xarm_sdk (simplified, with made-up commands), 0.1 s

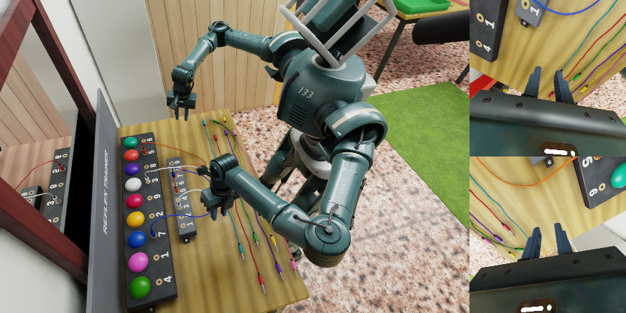R 465 -268 173, 12 -10 -99, 95 -28 15, 25. L 429 213 170, 12 10 -99, -95 -27 -15, 25. Base. Camera 511 611 930, -20 -61 -76, -96 29 2
right.set_servo_cartesian([465.4, -267.9, 173.5, 171.6, 3.4, 73.3])
right.set_gripper_position(195)
left.set_servo_cartesian([428.6, 213.3, 170.3, -171.5, 3.4, -73.4])
left.set_gripper_position(191)
base.move(0.0, 0.0, 0.0)

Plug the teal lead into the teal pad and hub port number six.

right.set_servo_cartesian([429.9, -303.0, 164.2, 172.0, 13.4, 76.8])
left.set_servo_cartesian([406.2, 237.5, 158.0, -172.1, 12.9, -76.4])
base.move(-0.2, 0.1, 0.0)
